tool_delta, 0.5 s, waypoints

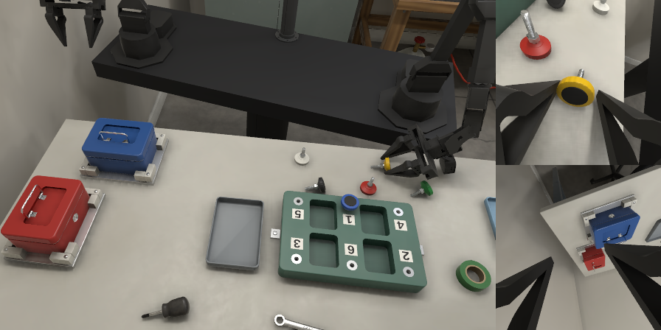R -413 516 794, -3 84 -54, 99 -6 -15, 66. L 383 733 591, -72 70 3, 4 0 100, 48. Camera 748, 2 78 62, 100 -2 0

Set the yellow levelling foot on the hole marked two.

R500501500500500500500 L502500504495500504480
